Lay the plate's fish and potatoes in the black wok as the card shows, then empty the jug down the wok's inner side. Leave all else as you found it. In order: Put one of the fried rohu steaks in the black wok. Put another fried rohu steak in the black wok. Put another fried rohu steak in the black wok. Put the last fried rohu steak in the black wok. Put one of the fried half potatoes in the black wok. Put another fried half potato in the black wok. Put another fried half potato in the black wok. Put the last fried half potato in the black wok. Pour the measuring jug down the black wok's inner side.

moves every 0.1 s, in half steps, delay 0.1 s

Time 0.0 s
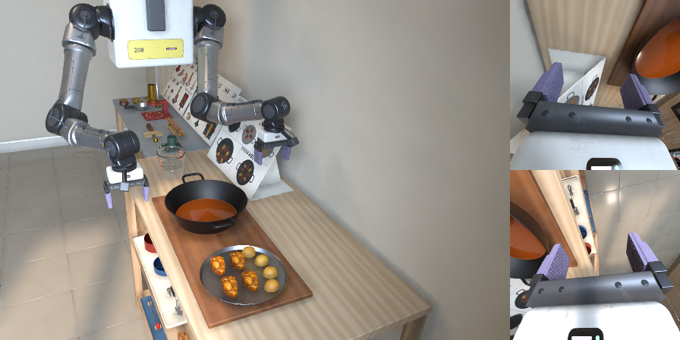C526 R414665517500600500410500457094e354625573 L523651570500600500410500457094e464625623

hold
R500496500 L500496500
R500482500e500482500 L500482500e500482500
R500466500e500464500 L500466500e500464500
R501452497e500454500 L501452497e500454500
R500444500e499454498 L500446500e501454497
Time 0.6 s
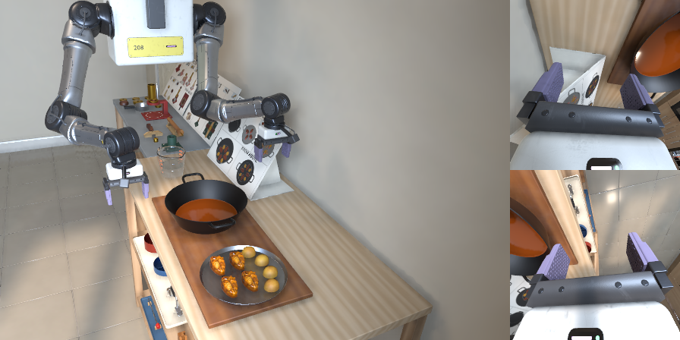C526 R414661518500600500410500457094e354621573 L523648571500600500410500457094e464621623

R500448500e499456498 L500448500e501456497
R500454500e499458498 L500454500e500458500
R500464500e500460500 L500462500e500460500
R500462500e500460500 L500462500e500460500
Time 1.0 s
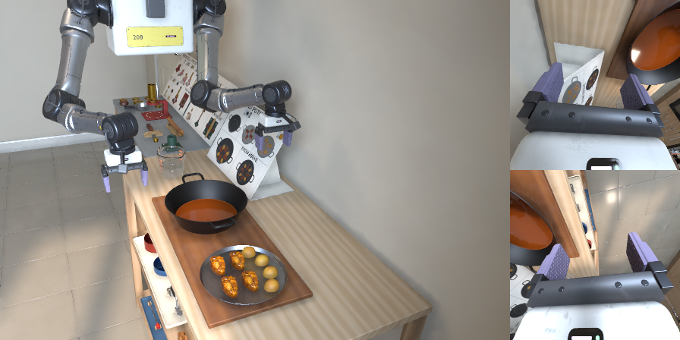C526 R414650517500600500410500457094e353612572 L523637570500600500410500457094e464612623

R500460500e500460500 L500460500e500460500
R500464500e501460502 L500464500e499460503
R500478500e502464504 L500478500e499466503
hold
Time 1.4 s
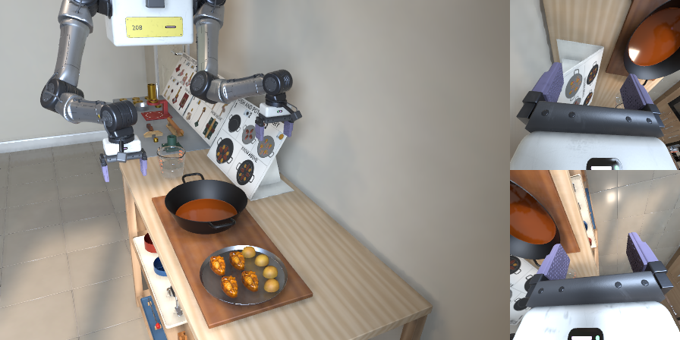C526 R414642517500600500410500457094e354603572 L523629570500600500410500457094e464604623

hold
hold
L500496500
hold
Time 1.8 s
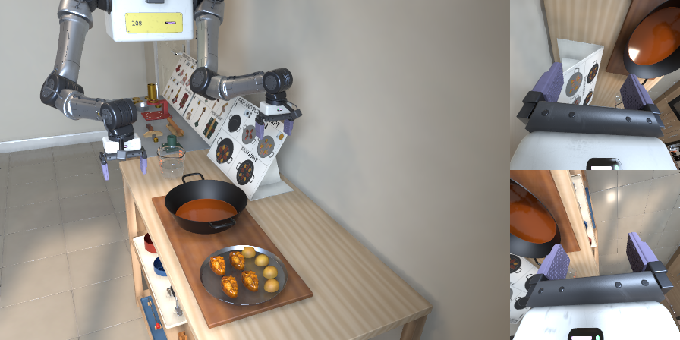C526 R414642518500600500410500457094e354601573 L523628571500600500410500457094e464601623

Le506504504
Le518512516
Le530518523
Le534518526
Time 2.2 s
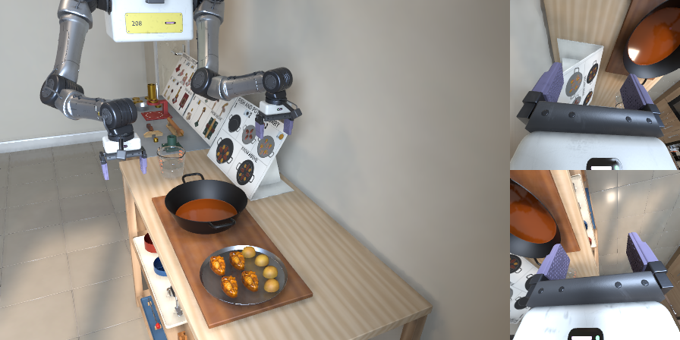C526 R414642517500600500410500457094e354601573 L523628570500600500410500457094e466602625

hold
hold
hold
B501500500
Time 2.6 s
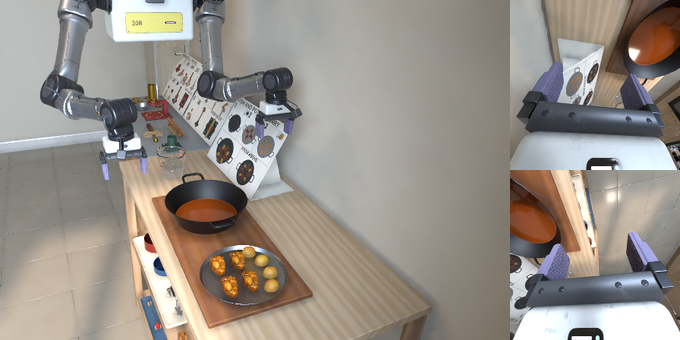C526 R414642517500600500410500457094e354601573 L523628570500600500410500457094e470605628

B505500500
B513500500
B522500500
B531500500
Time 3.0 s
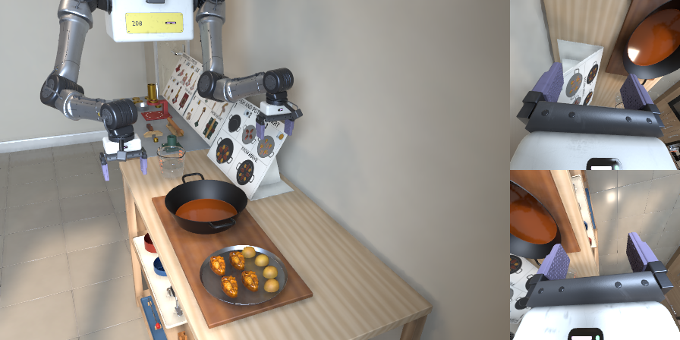C526 R415642516500600500410500457094e355601571 L524628569500600500410500457094e471605626

B539500500
B546500500
B552500500
B557500500
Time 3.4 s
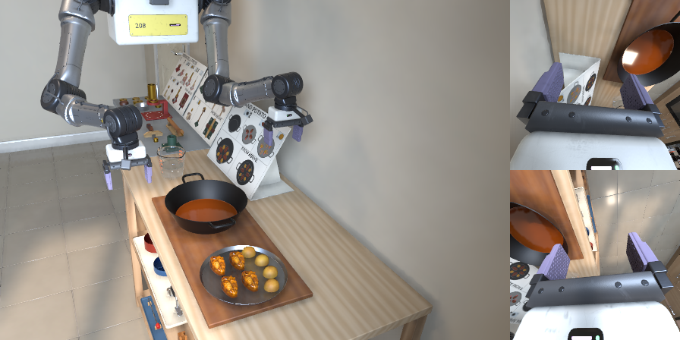C526 R421642502500600500410500457094e361601557 L531628555500600500410500457094e477605612

B562500499
B566500499
B570500500
B572500500
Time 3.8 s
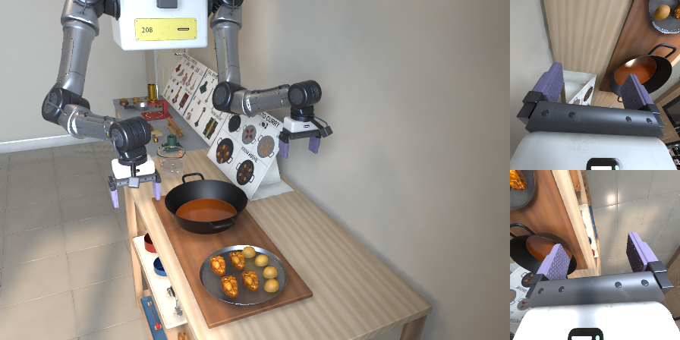C526 R432642479500600500410500457094e372601534 L542628531500600500410500457094e488605589

B573500500
B574500500
B573500500
B570500499
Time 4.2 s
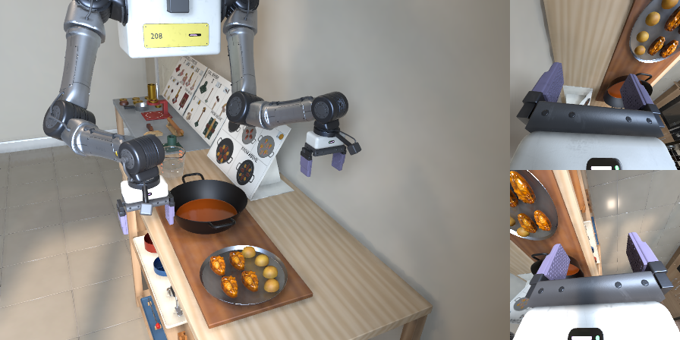C526 R445642451500600500410500457094e385601506 L555628504500600500410500457094e501605561

B567500499
B563500500
B559501500
B554501500
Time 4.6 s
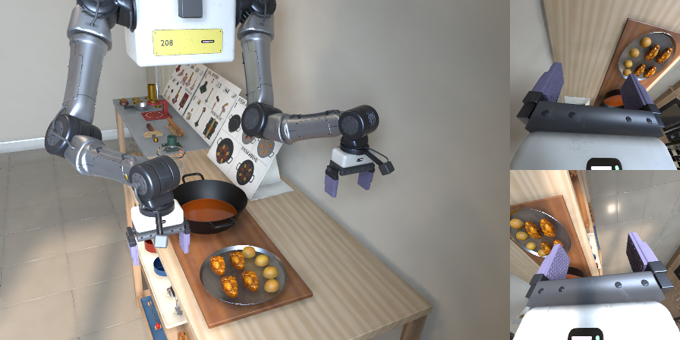C526 R457642425500600500409500458094e397601480 L567628477500600500410500457094e514605535

B548500500
B540499500
B532500500
B524501500
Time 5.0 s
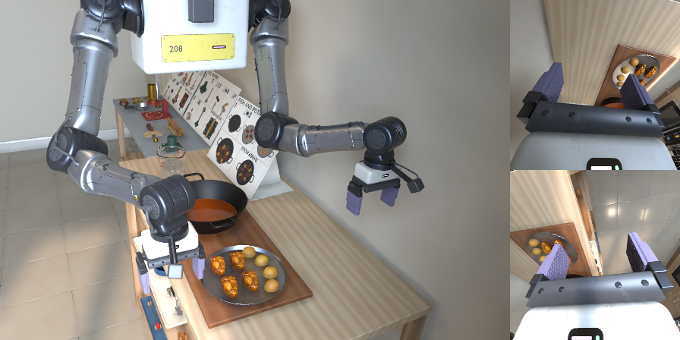C526 R466641406500600500409500458094e406601462 L576628459500600500410500457094e522605517

B516500500
B508500500
R496500502
hold
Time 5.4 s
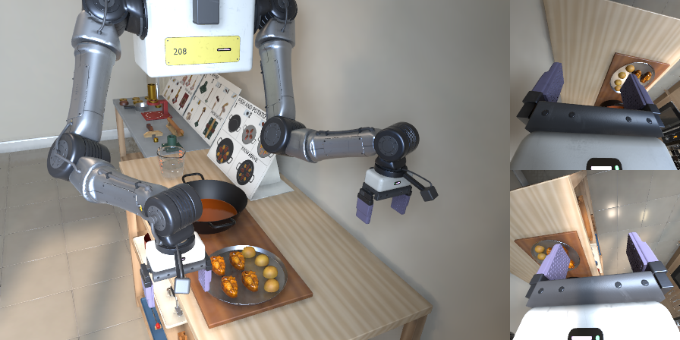C526 R469641399500600500409500458094e410601455 L579628452500600500410500457094e526605510

hold
hold
hold
R503504516 L509488485
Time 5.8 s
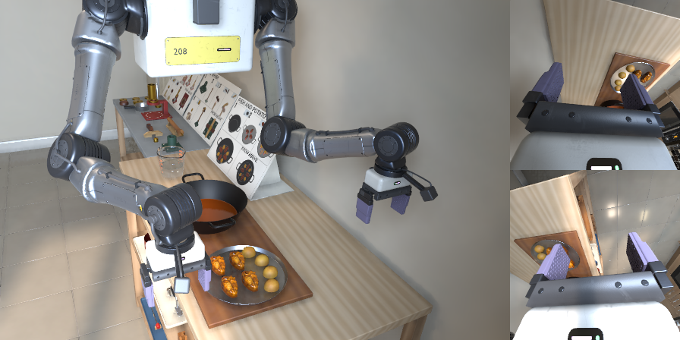C526 R469641400500600500409500458094e409601455 L579628452500600500410500457094e526605510

R509510538500500500491 L518472468
R516520569 L533446443500498500500
R523526593500500500484 L539426427
R526530609 L539412421
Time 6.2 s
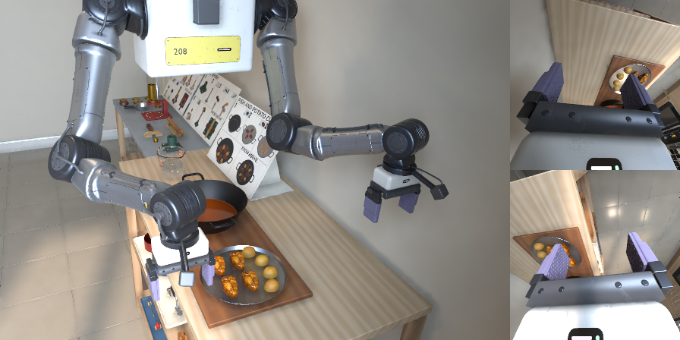C526 R471643407500600500410500457090e408604459 L583622446500600500410500457094e531599505

R528532615502500499489 L531412429
R527532617 L521432449
R527532617500500500493 L512454468499502498500
R525532618 L502480486
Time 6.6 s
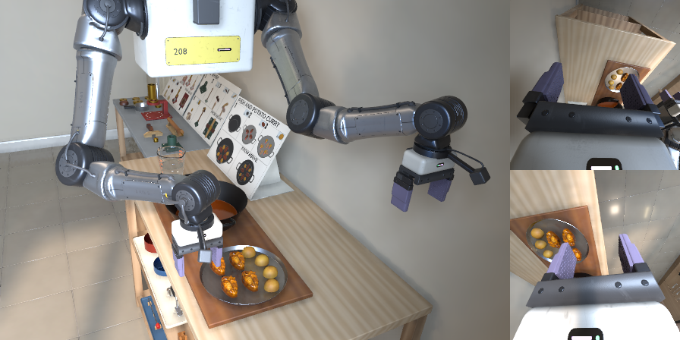C526 R477650431500600500409500458070e406613471 L589605431500600500410500457094e541583493

R525532618500500500493
R527532617 L500500500
R526532615502498499495
R525530607
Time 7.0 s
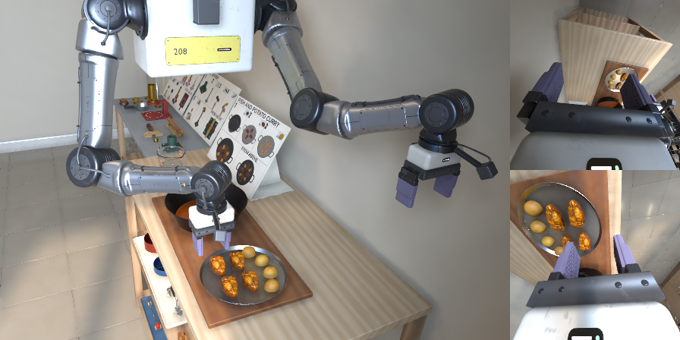C526 R482656455500600499409500458056e406619485 L590603430500600500410500457094e542580492

R522526596
R517518571500500500497
R509512544
R505506520
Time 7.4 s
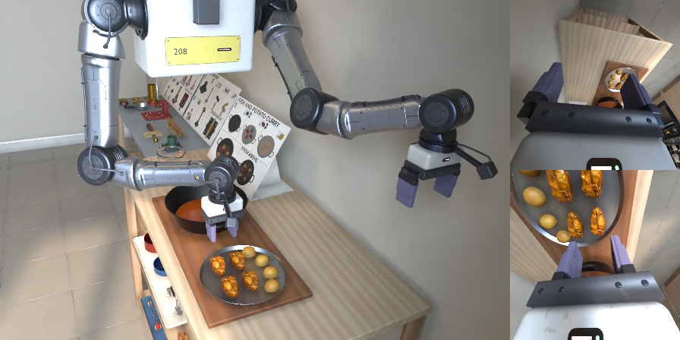C526 R487662475500600500410500457048e408623496 L590603430500600500410500457094e542580492

R502502508
hold
hold
R494522501501502502500
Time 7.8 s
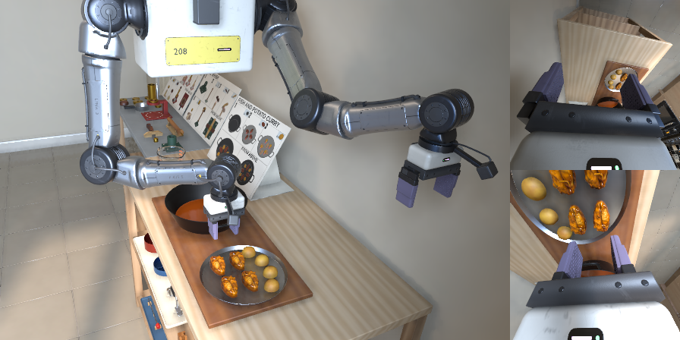C526 R487663478500600500410500457048e408623498 L590603430501600500410500457094e542580492

R490544502501504502500e490500502
R485564505500504500500
R484572503500504500500
R488574503500504500500
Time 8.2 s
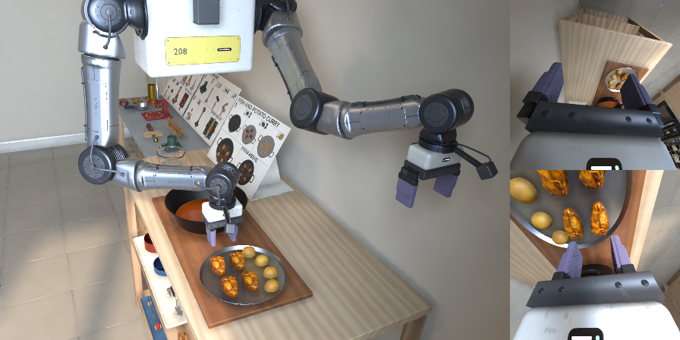C526 R485670478500600500409500459048e407624499 L590603430501600500410500457094e542580492

R494568501
R498558501
R498550501500500500496
R501534502
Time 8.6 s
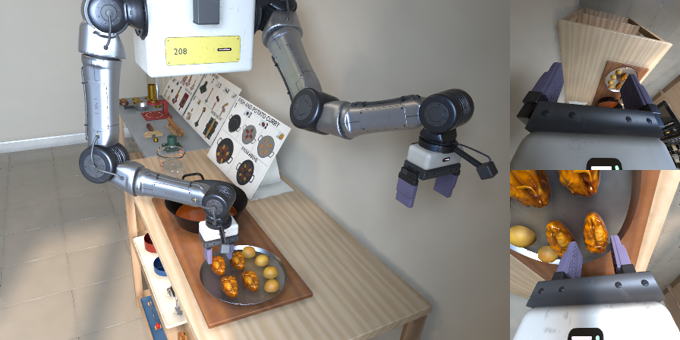C526 R484685479499600500408500460048e407624501 L590603430501600500410500457094e542580492

R500520500
R502508499499500498496
hold
R500500500500500500496
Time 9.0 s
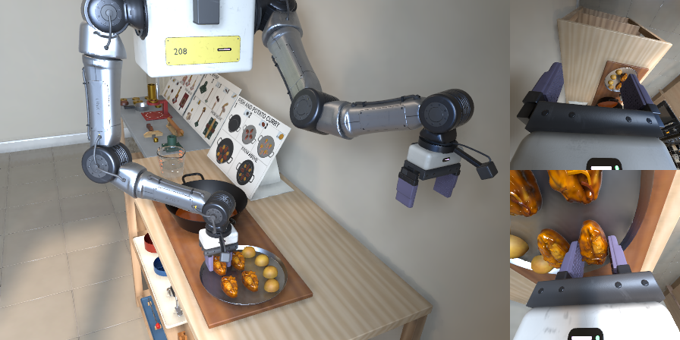C526 R484690479500600500408500460040e408624502 L590603430501600500410500457094e542580492

hold
R500500500500500500496
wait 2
R500490500
R500478500
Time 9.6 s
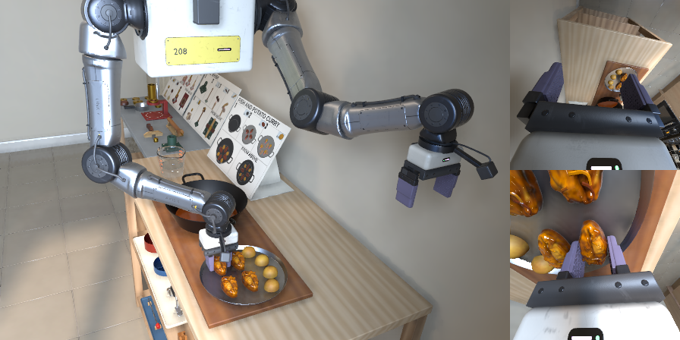C526 R484690479500600500408500460038e408624502 L590603430500600500410500457094e542580492

R500462500500500500506
R500446500
R499432507
R498428514e487498495
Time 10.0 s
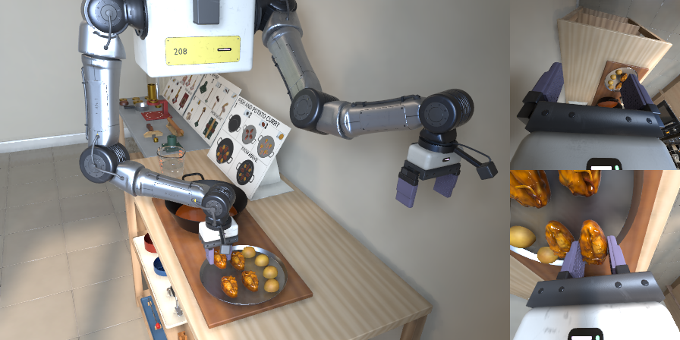C526 R484683479500600500408500460038e406624502 L590603430500600500410500457094e542580492

R496440524
R495456527
R497478521
R500492509
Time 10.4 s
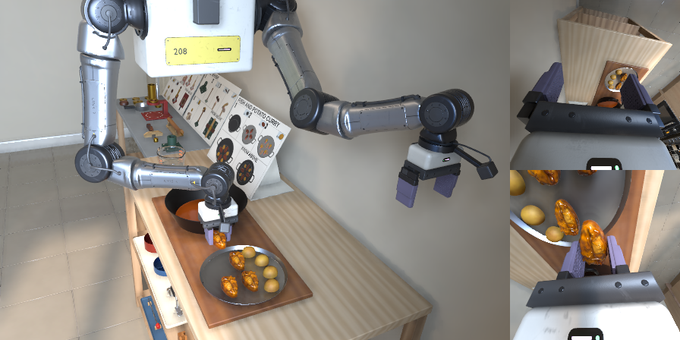C526 R483670483500600500408500461038e403624502 L590603430500600500410500457094e542580492

hold
hold
R496490526
R493480556
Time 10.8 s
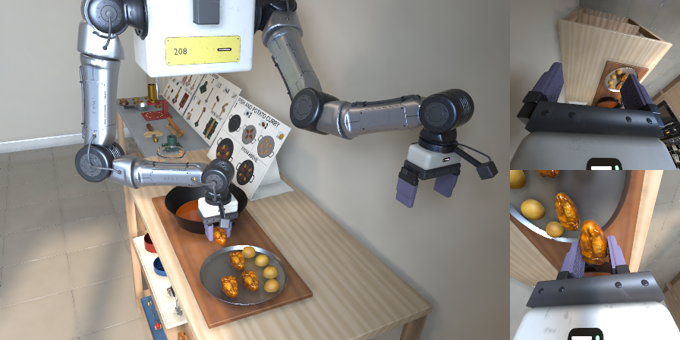C526 R483669484500600500408500460038e403624503 L590603430501600500410500457094e542580492

R486482594500498500500
R482488616
R480496630
R481502632502498499500e475498571
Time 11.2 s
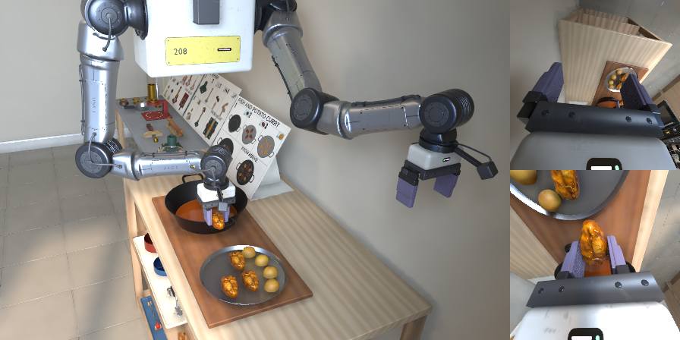C526 R480666501500600500409500460038e400625512 L590603430500600500410500457094e542580492

R481514623e476494564
R482524609e480494557
R487530576e488494541
R494528540
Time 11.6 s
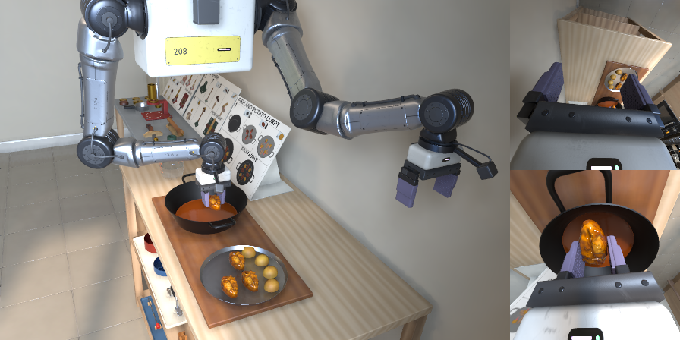C526 R476668527500600500409500459038e395624526 L590603430500600500410500457094e542580492

R499520512
R500508504
hold
hold
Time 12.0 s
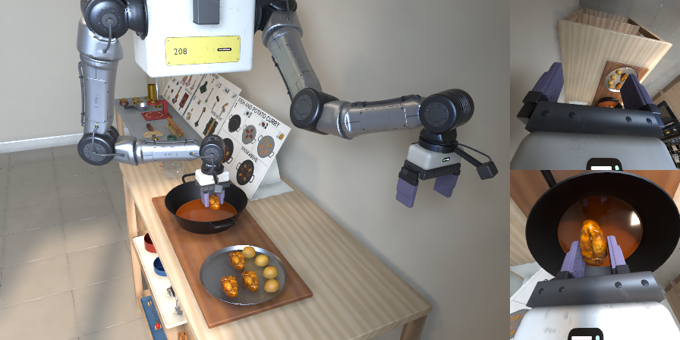C526 R476672533500600501409501459038e394623529 L590603430501600500410500457094e542580492

hold
R499522498498500501500
R499544498
R500558500
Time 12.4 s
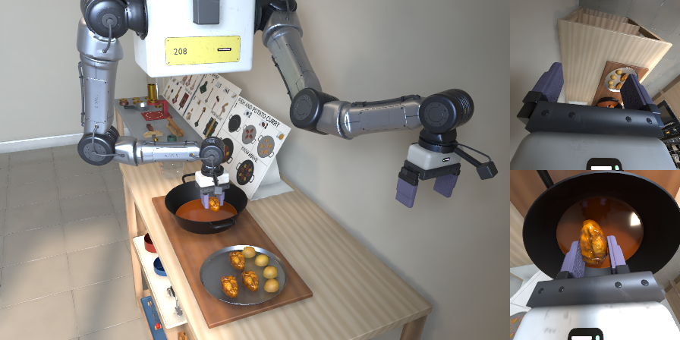C526 R475675532500600500409500459038e394623529 L590603430501600500410500457094e542580492

R500560500
R500554500
R500542500
R500528500
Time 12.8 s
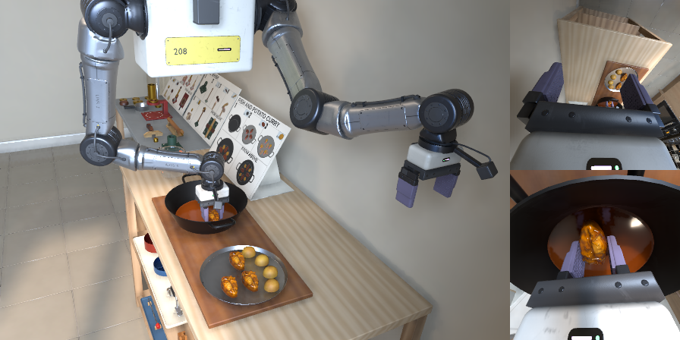C526 R475687532500600500409500459038e396624529 L590603430501600500410500457094e542580492

R500516500500498500510
R500508500500498500507
R500502500500500500500
R500502500
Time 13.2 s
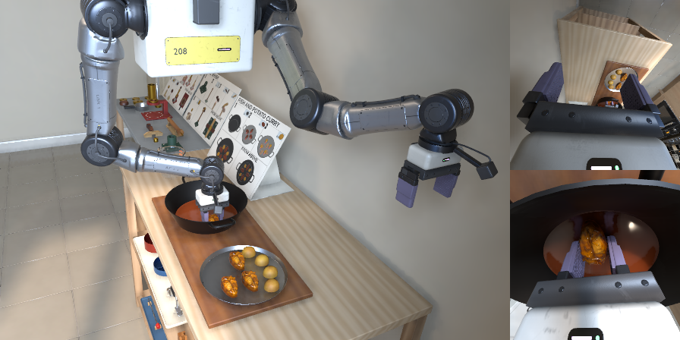C526 R475690532500600500409500458038e396624529 L590603430500600500410500457094e542580492

hold
hold
hold
hold
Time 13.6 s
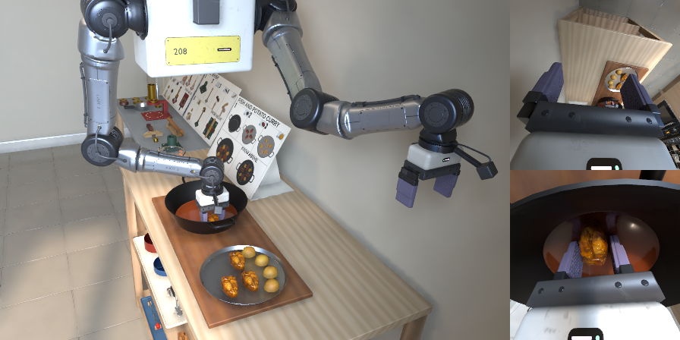C526 R475690532500600500409500458045e397624529 L590603430500600500410500457094e542580492

R500488500e497500493
R500472500
R499450498
R502430495
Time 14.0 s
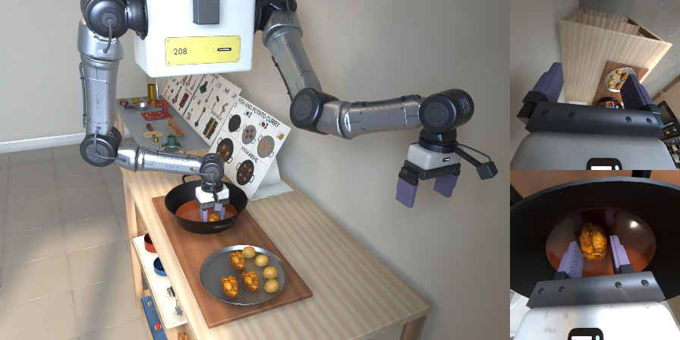C526 R475687532500600500409500458045e396624528 L590603430501600500410500457094e542580492

R507420473
R513422446
R519444412e518508448
R526466389e528508430
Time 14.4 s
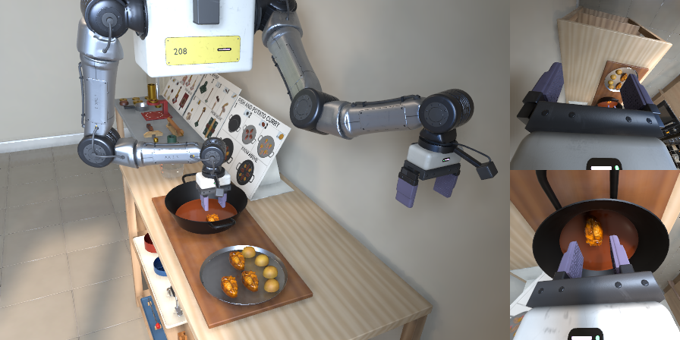C526 R477671525500600500409500458045e395624527 L590603430500600500410500457094e542580492

R530484372500498500500
R530494372
R529500370
R529500370500500500503
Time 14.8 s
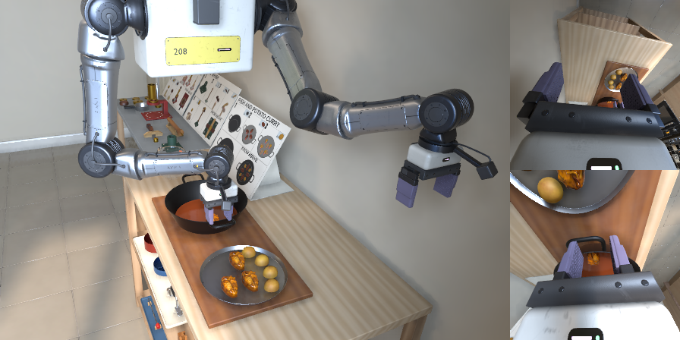C526 R483668499500600500409500458045e401625512 L590603430501600500410500457094e542580492

R529502370
R529508375e539486423
R527520382
R523530397
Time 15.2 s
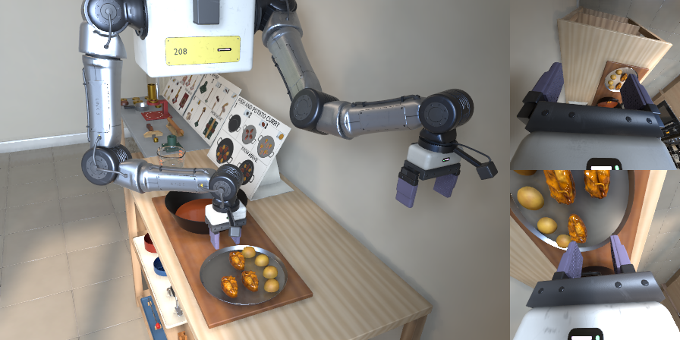C526 R489669473500600500409500458048e410623497 L590603430501600500410500457094e542580492

R515534432
R507532468
R500522491
R502510499
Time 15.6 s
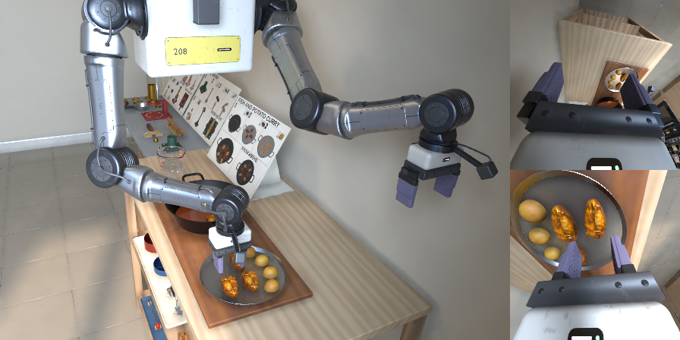C526 R492676460500600501409500458048e416621489 L590603430501600500410500457094e542580492

R500502500
R500500500500498500500
hold
hold
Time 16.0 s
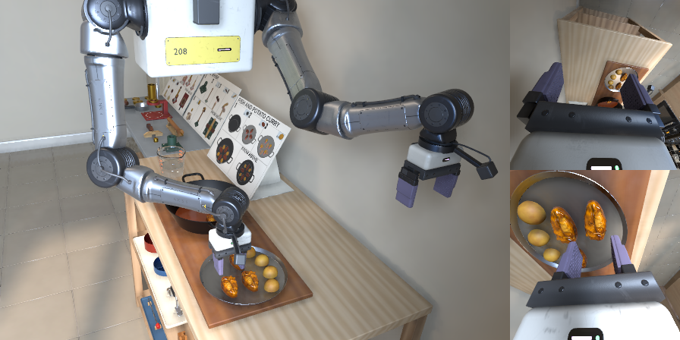C526 R492676460500600500410500457048e416621489 L590603430500600500410500457094e542580492

R503522492500508500500
R505544482499514498500
R506556484
R500556491498506501496
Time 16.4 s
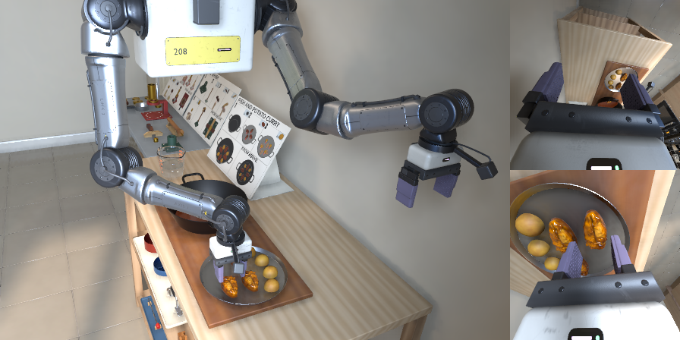C526 R493682458500600500407500462048e418621489 L590603430501600500410500457094e542580492

R501544497
R500526500
R499510498500500500496
R500504500
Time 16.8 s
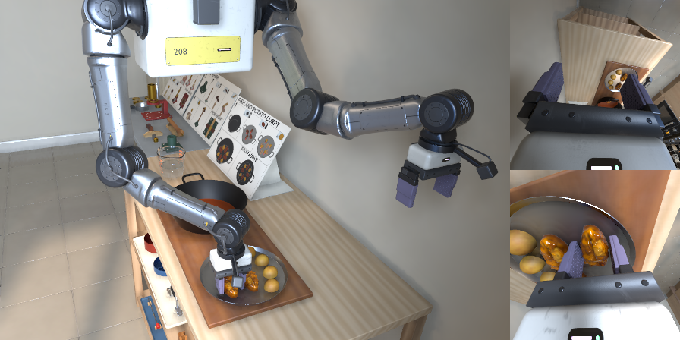C526 R493690457500600500407500464041e421621489 L590603430501600500410500457094e542580492

R500500500500500500496
R500500500
hold
R500500500500500500496
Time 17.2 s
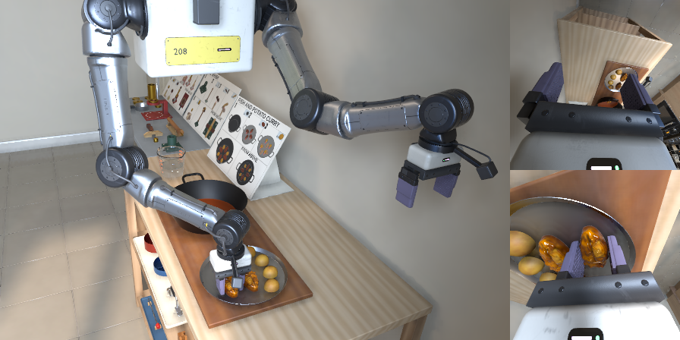C526 R493691457500600500407500464039e422621490 L590603430500600500410500457094e542580492

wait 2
R500490500
R500478500
R500460500501500497500
R500444500502498499500
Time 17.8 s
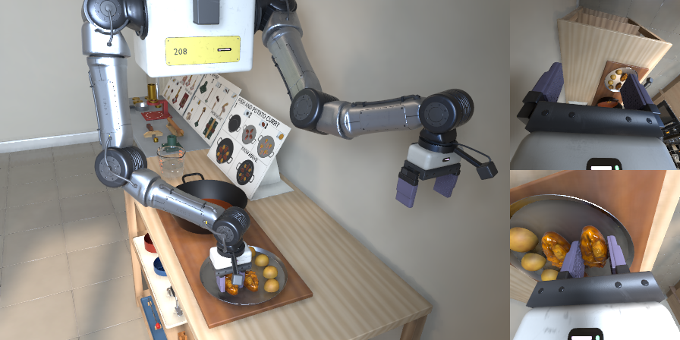C526 R493687457500600500407500464038e421621489 L590603430500600500410500457094e542580492

R496432506500492500500
R496430515500486500500
R492442526500478500500
R492458530500474500500e478498490
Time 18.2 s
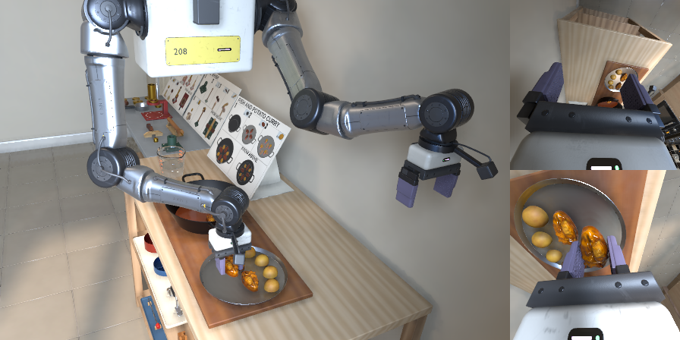C526 R492674459501600500410501457038e416621489 L590603430500600500410500457094e542580492

R495478522501482502500
hold
hold
hold
